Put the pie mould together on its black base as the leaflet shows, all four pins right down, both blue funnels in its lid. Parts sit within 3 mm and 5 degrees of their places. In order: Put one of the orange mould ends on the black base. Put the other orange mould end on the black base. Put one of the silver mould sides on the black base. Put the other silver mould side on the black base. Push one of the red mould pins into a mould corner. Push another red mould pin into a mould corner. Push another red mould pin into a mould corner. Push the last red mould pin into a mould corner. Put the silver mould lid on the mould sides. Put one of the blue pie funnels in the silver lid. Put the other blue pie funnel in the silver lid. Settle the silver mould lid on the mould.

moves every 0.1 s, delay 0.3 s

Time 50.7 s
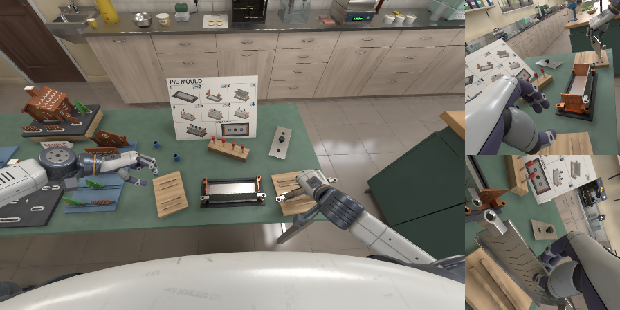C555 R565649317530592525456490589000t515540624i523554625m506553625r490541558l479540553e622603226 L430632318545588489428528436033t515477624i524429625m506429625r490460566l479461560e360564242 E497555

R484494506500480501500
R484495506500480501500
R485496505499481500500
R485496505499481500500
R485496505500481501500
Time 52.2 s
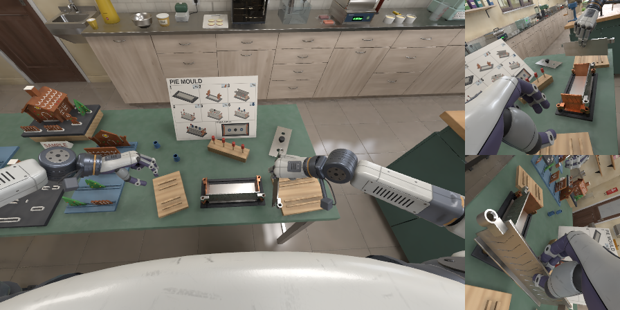C555 R540643327494593537401490508000t515540624i523554625m506553625r490543555l478542550e631586259 L430632318545588489428528436033t515477624i524429625m506429625r490460566l479461560e360564242 E497555

R486497506500480500500
R486497506499480500500
R486497506499480500500i499492497m499491495
R486497506500481500500
R486497506500481500500
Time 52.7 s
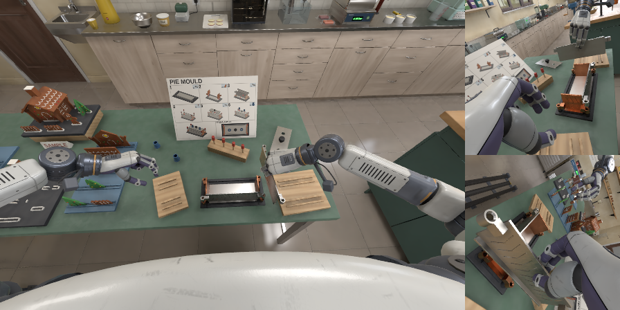C555 R533642330482593532404490473000t515540624i523554625m506553625r490543555l478542550e624590269 L430632318545588489428528436033t515477624i524429625m506429625r490460566l479461560e360564242 E497555

R485496507500480500500
R485496507499480499500
R485497506499481499500
R485497506500481500500
R484498507500480500500
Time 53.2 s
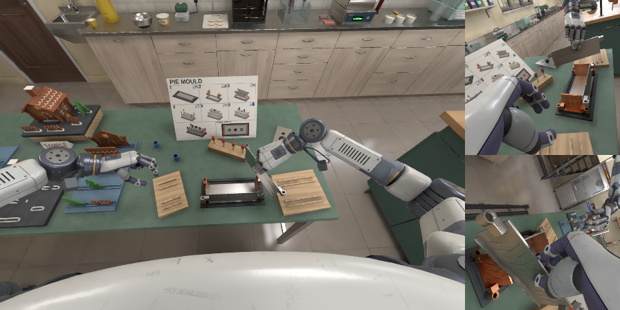C555 R526641332473593524417490445000t515540624i524555625m506553625r490543555l478542550e614595282 L430632318545588489428528436033t515477624i524429625m506429625r490460566l479461560e360564242 E497555

R484498507500480499500
R484499507500481499500e471496527
R483500507500481499500e470495525
R482500509500481500500e466495524
R481501509500481500500t500517493e463495523
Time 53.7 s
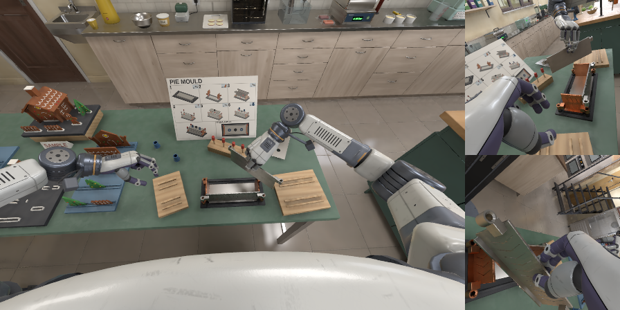C555 R518640335467593513441490420000t515540624i524555625m506553625r490543555l478542550e600597295 L430632318545588489428528436033t515477624i524429625m506429625r490460566l479461560e360564242 E497555

R482503508500481499500e462494522
R481506508500480499500e459494520
R481509508500480499500e457493518
R482514507500481499500e457493515
R485517506500482499500e459490513
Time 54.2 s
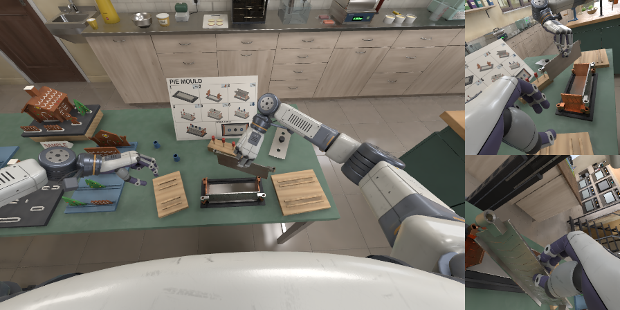C555 R508641339465594500474490404000t515540624i524554625m506553625r490543555l478542550e583594306 L430632318545588489428528436033t515477624i524429625m506429625r490460566l479461560e360564242 E497555

R490519504500486499500e468491509
R495518502501492500500e479495506
R498512501501497500500
R500504500
hold
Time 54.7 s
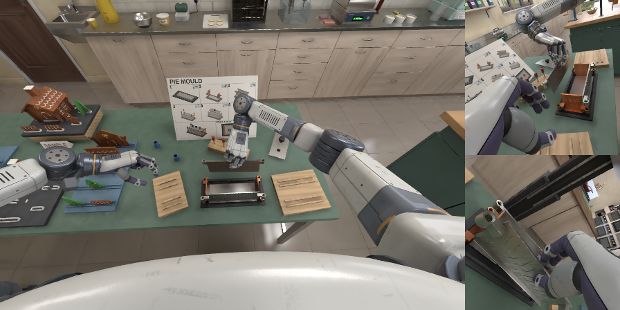C555 R500648342468594489505490401000t515540624i524554625m506553625r490543555l478542550e563590314 L430632318545588489428528436033t515477624i524429625m506429625r490460566l479461560e360564242 E497555

hold
hold
hold
hold
hold
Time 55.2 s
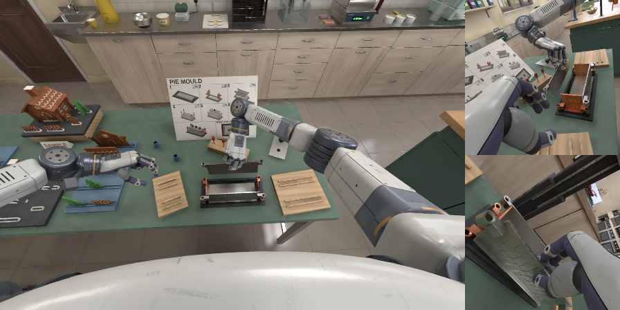C555 R500651342469594488508490401000t515540624i524554625m506553625r490543555l478542550e560590314 L430632318545588489428528436033t515477624i524429625m506429625r490460566l479461560e360564242 E497555

R499499500
hold
hold
hold
R501500497502497501500
R501502493505495501500
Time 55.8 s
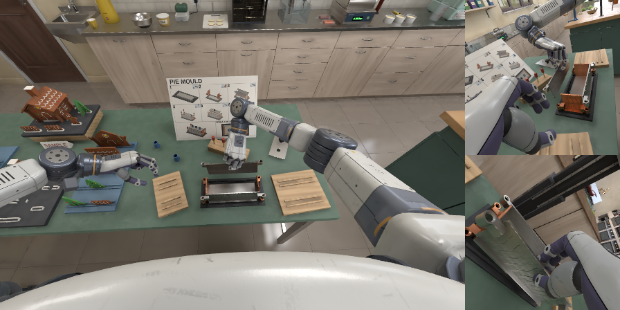C555 R499652342469594488508490401000t515540624i524554625m506553625r490543555l478542550e560590314 L430632318545588489428528436033t515477624i524429625m506429625r490460566l479461560e360564242 E497555

R501503489504495501500
R501502487
R501502488
R500503491
R500506495
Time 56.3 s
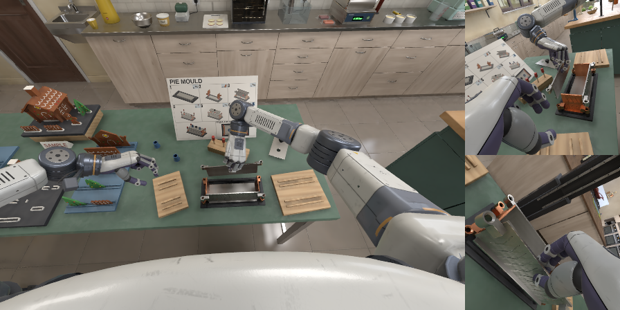C555 R499652340468594491513495401000t515540624i524554625m506553625r490543555l478542550e563591313 L430632318545588489428528436033t515477624i524429625m506429625r490460566l479461560e360564242 E497555

R500507497
R498506498
R496504498
R496503499
R497503499
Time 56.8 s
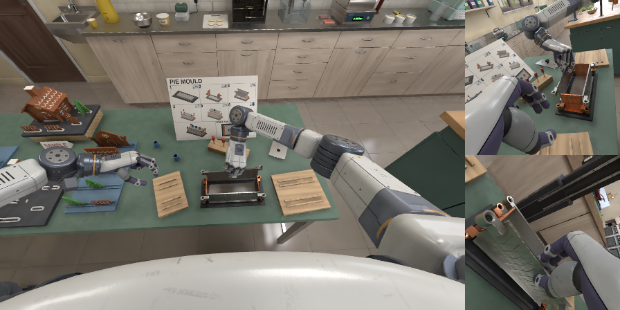C555 R500655336468594491513495401000t515540624i524554625m506553625r490543555l478542550e565593312 L430632318545588489428528436033t515477624i524429625m506429625r490460566l479461560e360564242 E497555

R499504500500500501500
R501506499500500502500
R503508499500500503500
R504510499500500504500
R504510500500500504500
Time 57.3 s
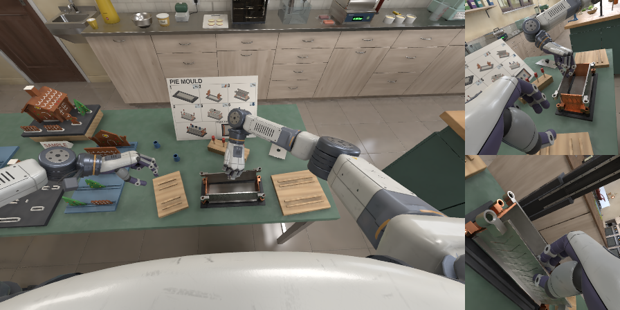C555 R498657336468594491513495401000t515540624i524554625m506553625r490543555l478542550e563594311 L430632318545588489428528436033t515477624i524429625m506429625r490460566l479461560e360564242 E497555

R504510500500500503500
R502509499
R501507499
hold
hold
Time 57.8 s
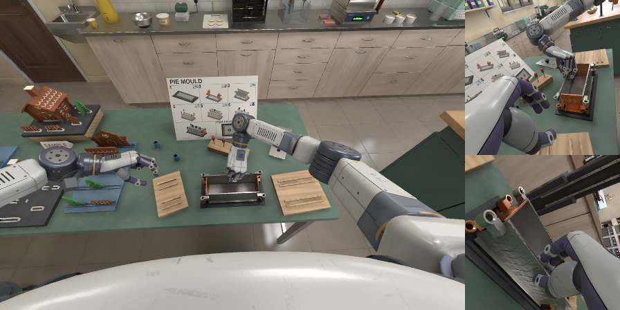C555 R499662335463592491514495401000t515540624i524554625m506553625r490543555l478542550e565597309 L430632318545588489428528436033t515477624i524429625m506429625r490460566l479461560e360564242 E497555

R500501500t500513496i498494498m500493496
Rt500504499i499498500m500497499
Rt500499500i500501500m500501500
Rt500497500i501503500m500503500
Rt500496500i501505500m500505500
Rt500484499i500515499m500516500r500498504l500498504
Rt500486500i500513500m500514501r500499503l500499503
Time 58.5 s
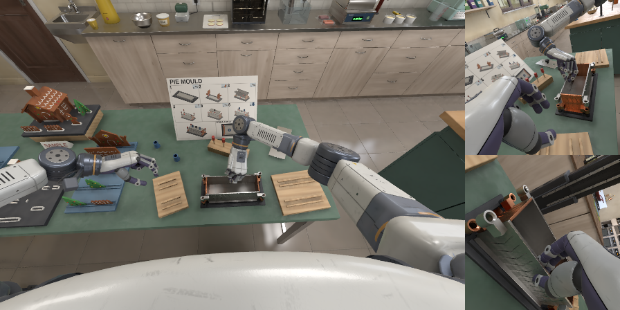C555 R500664335462592491514496401000t515539624i523555626m506554625r490543555l478542550e564598309 L430632318545588489428528436033t515477624i524429625m506429625r490460566l479461560e360564242 E497555

Rt500490500r500498506l501498505
Rt500497500
Rl500500502
R500499500r500500502l500500502
R500495500r500500502
